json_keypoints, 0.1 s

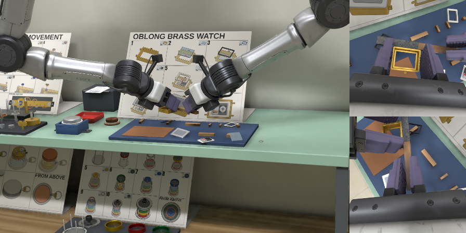R 262 -55 937, 40 72 -57, 88 -48 1, 11. L 281 20 937, 70 -41 -59, -51 -86 0, 45. Base. Camera -1285 -562 1331, 91 33 -25, 33 -94 -5
{"right": {"points": [214.8, -140.6, 1006.3, 248.7, -47.1, 937.4, 276.0, -62.0, 937.6]}, "left": {"points": [197.7, 68.5, 1007.4, 265.1, -8.3, 936.7, 297.8, 47.6, 936.8]}, "base": [0.0, 0.0, 0.000]}

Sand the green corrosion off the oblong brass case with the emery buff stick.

{"right": {"points": [209.9, -149.5, 1006.2, 247.9, -58.5, 937.1, 265.5, -68.0, 937.3]}, "left": {"points": [197.3, 67.4, 1006.9, 267.3, -5.3, 936.4, 295.0, 42.1, 936.4]}, "base": [0.0, -0.2, 0.000]}
